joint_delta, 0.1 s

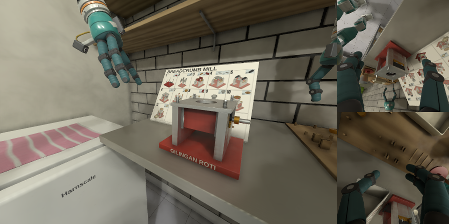R joints 80 114 -74 99 -71 89 26, 327 -553 150, -4 -1 -100, -93 38 4, 57, tips 0 -38 146, 12 37 147, -12 36 147. L joints 106 33 -71 63 -61 85 34, 515 -44 196, -14 -40 -91, 94 -34 0, 126, tips 0 75 146, 12 -74 146, -12 -74 147. Torso joints 480. Base. Head -20 14. Camera 196 -32 185, 91 -33 -24, -34 -94 0

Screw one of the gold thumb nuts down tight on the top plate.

R457537465438522454479501t500500500i500500500m500500500 L500500500499500501500500t500500500i500500500m500500500 B500500500
